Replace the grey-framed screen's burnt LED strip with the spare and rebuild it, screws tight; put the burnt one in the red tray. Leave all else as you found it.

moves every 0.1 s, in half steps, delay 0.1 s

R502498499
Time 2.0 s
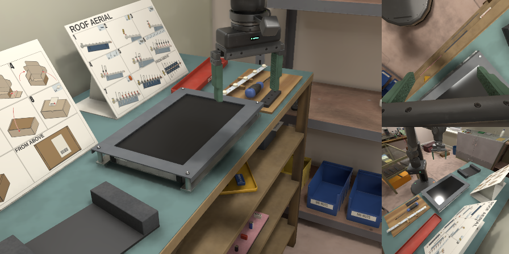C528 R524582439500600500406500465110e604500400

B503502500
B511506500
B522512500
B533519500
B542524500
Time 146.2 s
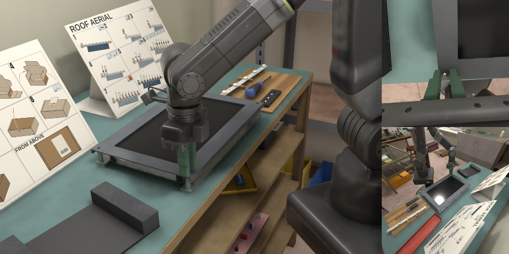C528 R493624435500600500548500588015e557499429

R503500501500616500500
R501500502500616500500
R501498502501616502500
R501498502500616500500
R503498501500616500500
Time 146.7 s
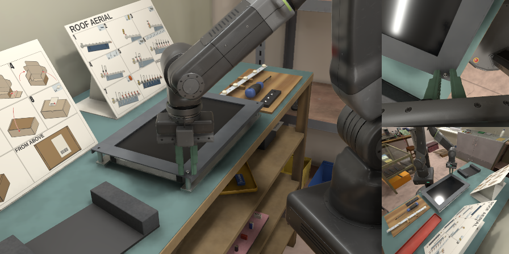C528 R493624435500600500599500487015e557498429

R503500501500616500500
R503500501500616500500
R501500502500616500500
R500498500500616500500
R502498499498616501500
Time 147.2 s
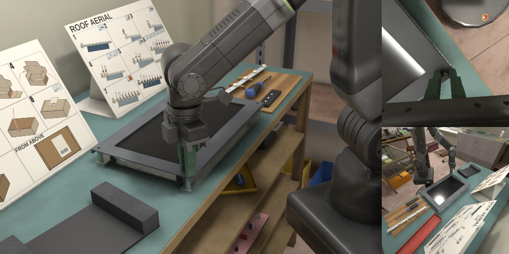C528 R493624435500600500535500406015e557498429

R503500501498616501500
R501500502500616500500
R501498502500618500500
R503498501500618500500
R503500501500616500500
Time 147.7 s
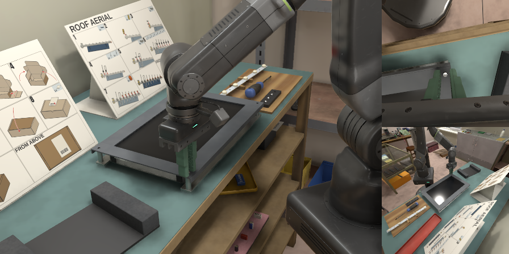C528 R493624435500600500432500426015e557498429

R501500502500614500500
R501498502500616500500
R503498501500616500500
R502500499501616502500
R502500499501616502500
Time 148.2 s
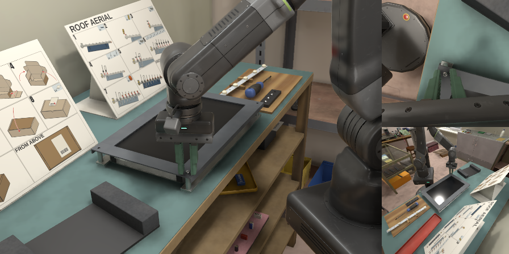C528 R493624435501600500403500526015e557498429

R501498502498612501500
R501498502498592501500
R501500502500566500485
R503500501500536500500
hold
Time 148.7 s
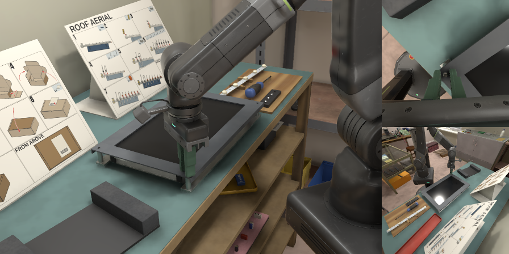C528 R493624435500600500456500590015e557498429

hold
R501498502500500500500
R501498502
hold
hold
R501500502500452500500
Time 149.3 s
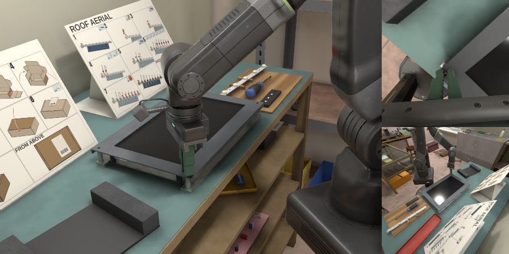C528 R493624435500600500466500594007e557498429

R501500502500402500500
R501500502501386502500
R501500502500384500500
R501500502500384500500
R501500502500384500500
